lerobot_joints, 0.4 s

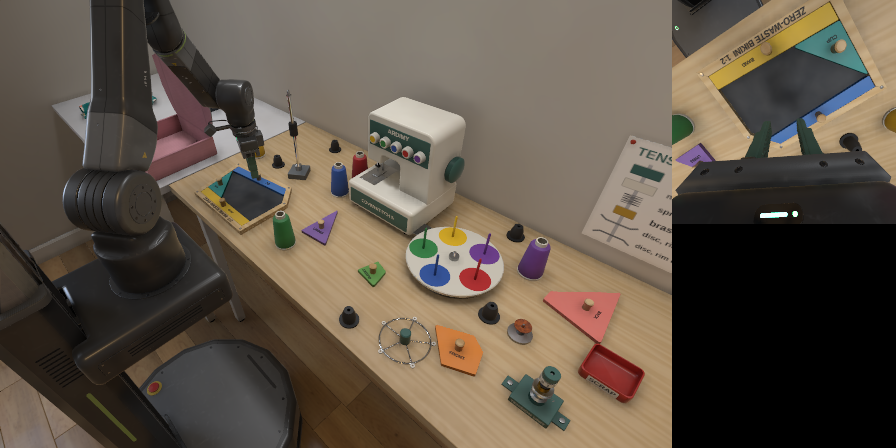R joints -35 43 103 1 34 57, 440 188 98, 0 1 -100, 38 93 0, 36. Torso joints 478. Base. Camera -10 -696 709, 49 57 -66, 73 -68 -5
{"j1.pos": -34.9, "j2.pos": 42.9, "j3.pos": 102.6, "j4.pos": 0.6, "j5.pos": 34.3, "j6.pos": 56.7, "grip.pos": 32, "t1.pos": 478.4, "forward.pos": 0.0, "left.pos": 0.0, "turn_left.pos": 0.0}

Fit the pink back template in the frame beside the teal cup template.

{"j1.pos": -21.5, "j2.pos": 42.0, "j3.pos": 101.0, "j4.pos": -0.3, "j5.pos": 36.9, "j6.pos": 49.2, "grip.pos": 32, "t1.pos": 478.4, "forward.pos": 0.0, "left.pos": 0.0, "turn_left.pos": 0.0}
